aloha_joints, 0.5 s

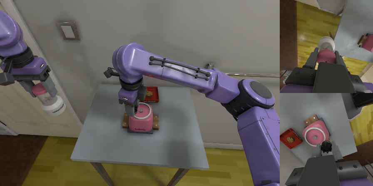R joints 91 21 105 99 -38 -132 -117, 440 -10 154, 0 0 -100, -90 43 0, 34. L joints 156 44 33 100 -18 -101 56, 482 286 227, 0 0 -100, -9 -100 0, 52. Torso joints 676. Base. Camera 130 -8 565, 68 -6 -73, -9 -100 0
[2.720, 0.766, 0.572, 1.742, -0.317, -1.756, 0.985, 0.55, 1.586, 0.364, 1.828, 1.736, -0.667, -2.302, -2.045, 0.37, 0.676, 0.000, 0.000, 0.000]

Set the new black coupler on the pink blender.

[2.721, 0.767, 0.572, 1.742, -0.317, -1.758, 0.985, 0.45, 1.443, 0.419, 1.915, 1.703, -0.739, -2.396, -2.383, 0.24, 0.676, 0.000, 0.000, 0.000]
